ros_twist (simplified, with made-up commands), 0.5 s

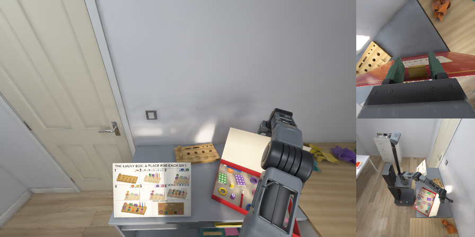R 604 -371 329, 35 -18 -92, -45 -89 0, 56. Base. Camera 29 167 807, 85 1 -53, 1 -100 0

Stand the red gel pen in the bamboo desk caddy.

twist: {linear: {x: 0.056, y: -0.028, z: 0.009}, angular: {x: -0.11, y: -0.21, z: 0.00}}
gripper: {position: 0.056}
cmd_vel: {linear: {x: 0.000, y: 0.000}, angular: {z: 0.000}}
